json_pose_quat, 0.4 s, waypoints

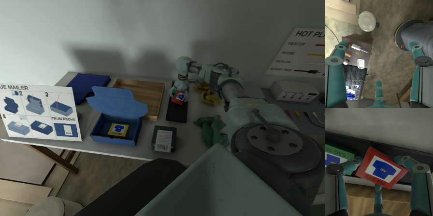R 535 -546 54, 0 -1 -100, -41 91 -1, 82, tips 0 -50 147, 43 22 146, -43 22 147. L 385 453 358, 0 0 -100, 0 -100 0, 142, tips 0 82 147, 71 -41 147, -71 -41 147. Base. Head -38 49. Camera 88 -48 689, 52 -40 -76, -61 -79 0
{"right": {"position": [0.535, -0.546, 0.054], "rotation": [0.000, -0.212, 0.977, -0.003], "gripper": 0.082, "thumb": [0.000, -0.050, 0.147], "index": [0.043, 0.022, 0.146], "middle": [-0.043, 0.022, 0.147]}, "left": {"position": [0.385, 0.453, 0.358], "rotation": [0.001, 1.000, 0.000, -0.001], "gripper": 0.142, "thumb": [0.000, 0.082, 0.147], "index": [0.071, -0.041, 0.147], "middle": [-0.071, -0.041, 0.147]}, "base": [0.000, 0.000, 0.000], "head": [-0.656, 0.852]}

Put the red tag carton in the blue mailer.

{"right": {"position": [0.534, -0.545, 0.072], "rotation": [-0.001, -0.212, 0.977, -0.002], "gripper": 0.067, "thumb": [0.000, -0.045, 0.147], "index": [0.029, 0.017, 0.145], "middle": [-0.028, 0.017, 0.145]}, "left": {"rotation": [0.001, 1.000, 0.000, 0.000]}, "base": [0.000, 0.000, 0.001]}
